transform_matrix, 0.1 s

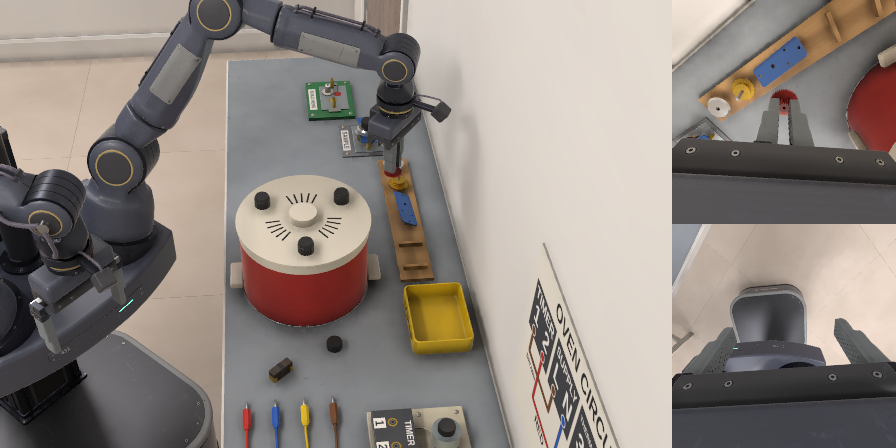R 357 -120 182, 0 0 -100, 0 -100 0, 110. L 449 511 124, 0 0 -100, 9 -100 0, 10. Base. Camera 1182 -566 1164, -46 57 -68, 78 63 0
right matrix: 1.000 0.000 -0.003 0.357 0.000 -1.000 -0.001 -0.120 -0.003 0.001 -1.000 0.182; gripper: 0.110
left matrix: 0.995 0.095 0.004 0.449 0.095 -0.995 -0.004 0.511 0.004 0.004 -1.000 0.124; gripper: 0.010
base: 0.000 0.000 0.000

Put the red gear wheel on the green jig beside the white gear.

right matrix: 1.000 0.000 -0.001 0.357 0.000 -1.000 0.000 -0.120 -0.001 0.000 -1.000 0.183
left matrix: 0.993 0.119 -0.001 0.404 0.119 -0.993 -0.004 0.545 -0.002 0.003 -1.000 0.121; gripper: 0.007
